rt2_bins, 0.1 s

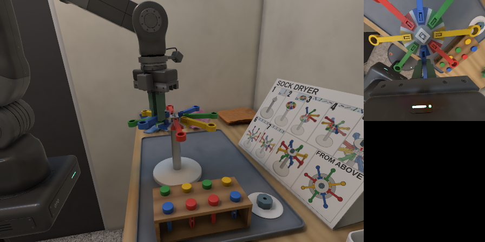R 469 -44 226, 0 0 -100, 71 -70 0, 11. Base. Camera 461 -539 396, 13 92 -36, 99 -16 -4

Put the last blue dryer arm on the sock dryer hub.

0 128 128 125 128 128 128 255 128 128 128
